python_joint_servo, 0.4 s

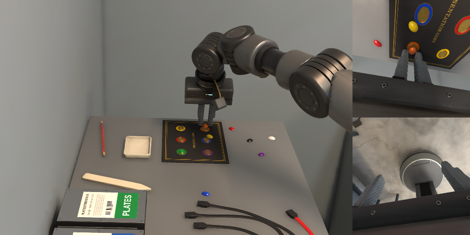R joints 143 -11 -130 98 -32 45 -156, 456 34 64, 0 0 -100, 0 -100 0, 110. L joints -62 133 3 30 -25 62 119, 591 768 25, 33 5 -94, -15 99 0, 13. Torso joints 527. Camera -678 673 629, 90 12 -43, 15 -99 4
right.servo_j([2.496, -0.189, -2.261, 1.704, -0.553, 0.792, -2.723])
right.gripper.move(0.110)
left.servo_j([-1.090, 2.320, 0.060, 0.519, -0.435, 1.074, 2.078])
left.gripper.move(0.013)
torso.move(0.527)

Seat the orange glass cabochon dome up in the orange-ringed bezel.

left.servo_j([-1.103, 2.314, 0.068, 0.517, -0.429, 1.073, 2.080])
left.gripper.move(0.012)
